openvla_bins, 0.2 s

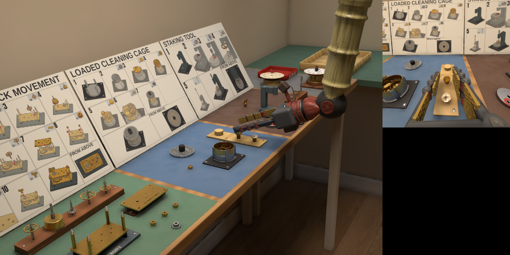R 157 -5 1394, -78 21 58, 50 -35 80, 35. Base. Camera 562, -5 -93 -37

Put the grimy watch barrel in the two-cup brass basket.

127 132 131 128 126 127 68 128 128 128
